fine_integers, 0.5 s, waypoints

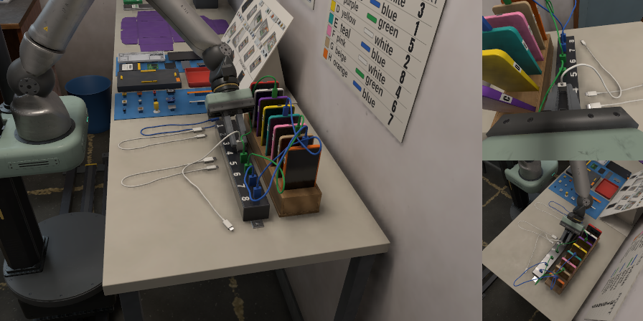R 538 -324 65, 8 -77 -63, -100 -6 -5, 15. Base. Camera 335 -1148 621, 20 78 -59, 97 -22 4
53809,-32420,6544,17474,-16790,8835,1498,0,0,0

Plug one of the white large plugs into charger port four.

53816,-32522,4929,17477,-16792,8819,0,-1,-24,0
